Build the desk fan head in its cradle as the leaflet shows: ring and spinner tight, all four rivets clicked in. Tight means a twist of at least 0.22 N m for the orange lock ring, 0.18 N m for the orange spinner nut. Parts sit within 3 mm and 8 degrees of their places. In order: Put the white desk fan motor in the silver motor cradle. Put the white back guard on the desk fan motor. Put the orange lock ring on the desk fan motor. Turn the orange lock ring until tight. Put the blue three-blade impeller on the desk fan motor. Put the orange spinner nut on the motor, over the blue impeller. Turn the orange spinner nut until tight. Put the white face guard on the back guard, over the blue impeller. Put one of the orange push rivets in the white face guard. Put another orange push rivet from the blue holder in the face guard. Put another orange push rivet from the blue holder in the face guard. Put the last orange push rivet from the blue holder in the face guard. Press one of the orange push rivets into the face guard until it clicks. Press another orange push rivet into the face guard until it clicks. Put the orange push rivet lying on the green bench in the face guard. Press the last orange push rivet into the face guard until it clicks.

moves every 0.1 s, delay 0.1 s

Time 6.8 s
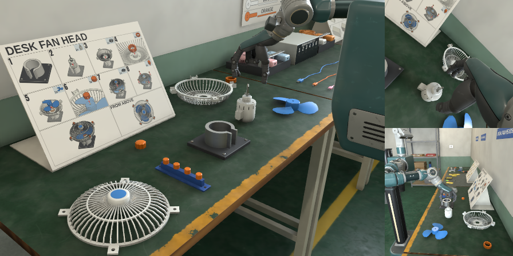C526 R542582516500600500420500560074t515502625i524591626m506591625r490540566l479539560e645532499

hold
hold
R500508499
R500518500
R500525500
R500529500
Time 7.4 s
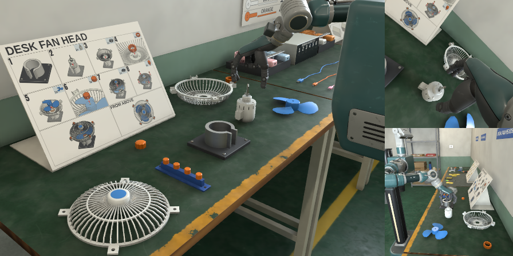C526 R542589517500600500420500560074t515502625i524591626m506591625r490540566l479539560e644533500

R499529499
R500526499500500500500
R500521499
R500516498
R500509498500500500500
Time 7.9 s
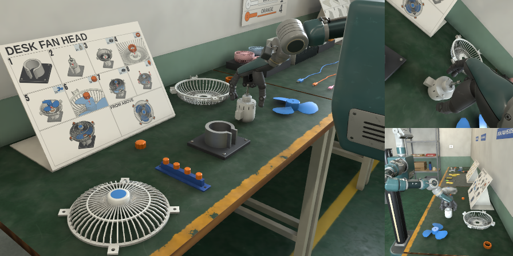C526 R542603517501600500420500560074t515502625i524591626m506591625r490540566l479539560e642535501

hold
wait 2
Rt500503500i500497500m500495500
hold
Rt500503500i500496500m500495500
Rt500503500i500496500m500495500
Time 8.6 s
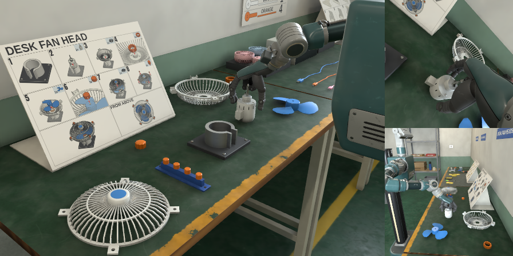C526 R542603517500600500420500560068t515505625i524588626m506587625r490540567l479539560e642535501

Rt500503500i500496500m500495500
Rt500503500i500496500m500495500
Rt500503500i500496500m500495500
Rt500504500i500496500m500495500
Ri500495500m501500500
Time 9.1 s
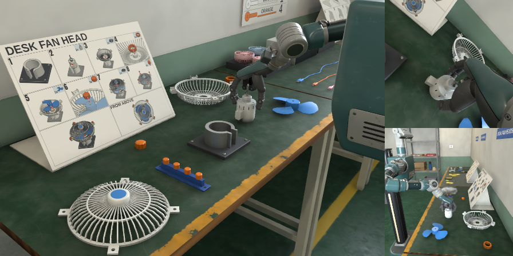C526 R542603517500600500420500560057t515509625i524582626m506581626r490540566l479539560e642535501

Rt500504500i500495500m500501500
Rt500504500i500499500
Rt500504500
Rt500507499i500495499m500495499r500500499l500500499
Rt502524495i499484497m500486496r500500497l500500498
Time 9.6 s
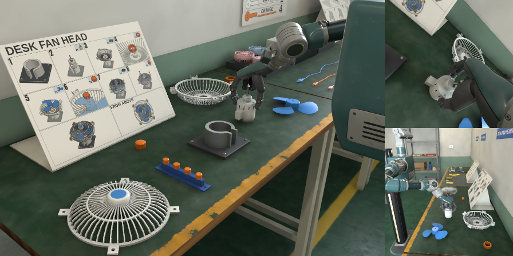C526 R542603517500600500420500560052t515513625i524580626m506581626r490540566l479539560e642535501

Rt503540488i498476495m500479494l501500497
Rt504544485i497475494m499478493r500500497
Rt504545484i497473494m499477493r500500497l501500497
R500492498r500500497
R500479498500499500500m500477493r500500497l500500498
